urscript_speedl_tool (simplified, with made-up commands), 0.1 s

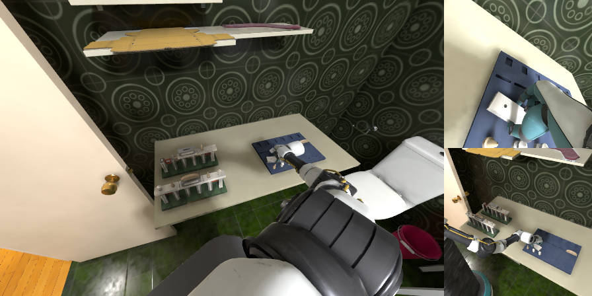R 342 732 613, 0 100 0, -4 0 100, 21, tips 15 21 124, 15 70 125, 6 44 74, -10 40 66, -21 39 59. Base. Head -38 46. Camera 764, 0 72 69, 100 0 0

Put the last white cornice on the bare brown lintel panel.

speedl(in_tool([0.009, 0.002, -0.049, 0.00, 0.00, 0.00]), a=5)
rq_move(242)
set_thumb([0.001, 0.052, -0.021])
set_index([0.002, -0.037, -0.014])
set_middle([0.000, 0.000, 0.000])
set_ring([0.000, 0.000, 0.000])
set_little([0.010, 0.000, -0.002])
set_base([0.000, 0.000, 0.00])
set_head([0.00, 0.00])
